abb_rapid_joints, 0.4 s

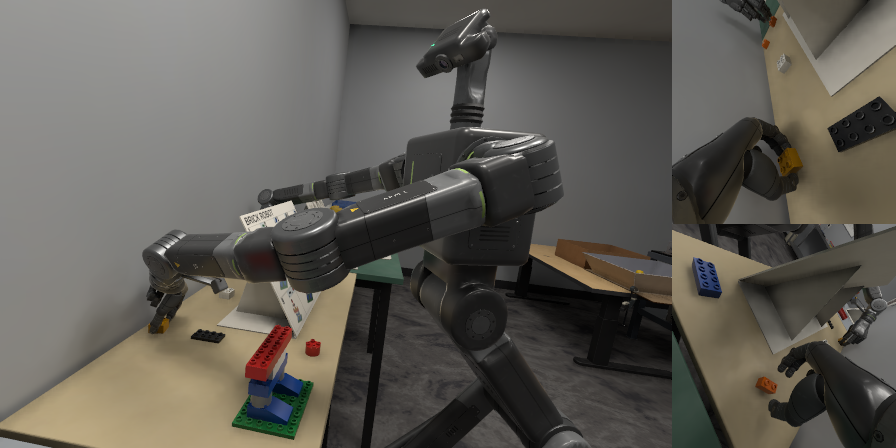R joints 64 61 -77 38 124 -92 -137, 422 -540 45, 16 4 -99, -24 97 0, 42, tips 15 18 124, 24 75 125, 6 75 125, -10 41 66, -21 39 60. L joints 68 4 -79 43 94 -43 -75, 618 -49 19, 37 -1 -93, 4 100 0, 33, tips 15 -22 124, 24 -70 125, 6 -70 125, -10 -40 66, -22 -39 59. Torso joints 306. Base. Camera 362 688 390, -15 -98 -16, -99 13 10
T_ROB_R: MoveAbsJ [64.4,61.3,-76.6,37.5,124.1,-92.3,-136.9], vmax, fine, tool0;
T_ROB_R: g_MoveTo 42.1;
T_ROB_R: Set_thumb [15.2,18.0,124.1];
T_ROB_R: Set_index [24.0,74.9,125.1];
T_ROB_R: Set_middle [6.2,75.3,124.8];
T_ROB_R: Set_ring [-9.9,40.7,66.1];
T_ROB_R: Set_little [-21.5,39.3,59.5];
T_ROB_L: MoveAbsJ [67.8,4.4,-79.2,43.0,93.9,-42.8,-74.8], vmax, fine, tool0;
T_ROB_L: g_MoveTo 33.4;
T_ROB_L: Set_thumb [15.0,-21.5,124.2];
T_ROB_L: Set_index [23.7,-69.7,125.4];
T_ROB_L: Set_middle [6.1,-70.1,125.3];
T_ROB_L: Set_ring [-9.9,-39.9,65.7];
T_ROB_L: Set_little [-21.5,-39.4,59.2];
Set_torso [305.6];
Set_base [0.0,0.0,0.0];

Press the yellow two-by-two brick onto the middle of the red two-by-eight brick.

T_ROB_R: Set_thumb [15.3,18.1,124.1];
T_ROB_R: Set_index [24.0,74.8,125.1];
T_ROB_R: Set_middle [6.2,75.1,124.8];
T_ROB_R: Set_ring [-9.9,40.6,65.7];
T_ROB_R: Set_little [-20.9,39.3,58.9];
T_ROB_L: MoveAbsJ [67.9,4.6,-79.3,43.5,93.7,-42.8,-74.3], vmax, fine, tool0;
T_ROB_L: g_MoveTo 13.9;
T_ROB_L: Set_thumb [15.0,-27.9,123.3];
T_ROB_L: Set_index [23.8,-64.3,124.6];
T_ROB_L: Set_middle [6.1,-65.6,124.5];
T_ROB_L: Set_ring [-10.0,-40.3,65.0];
T_ROB_L: Set_little [-20.9,-39.4,58.8];
Set_base [0.0,0.2,0.0];
